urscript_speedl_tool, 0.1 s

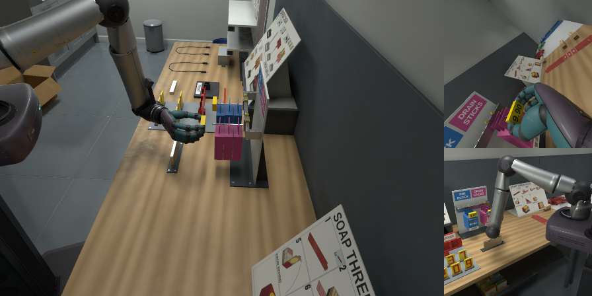R -47 503 732, 100 -2 -2, -2 1 -100, 44, tips 15 19 124, 22 78 126, 4 78 126, -13 70 122, -27 72 109. Camera 702, 2 63 77, 100 -4 0

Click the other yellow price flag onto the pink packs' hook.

speedl(in_tool([0.003, -0.003, 0.010, 0.00, 0.00, 0.00]), a=5)
rq_move(178)
set_thumb([0.000, 0.000, 0.000])
set_index([0.000, 0.000, 0.000])
set_middle([0.000, 0.000, 0.000])
set_ring([0.000, 0.000, 0.000])
set_little([0.000, 0.000, 0.000])
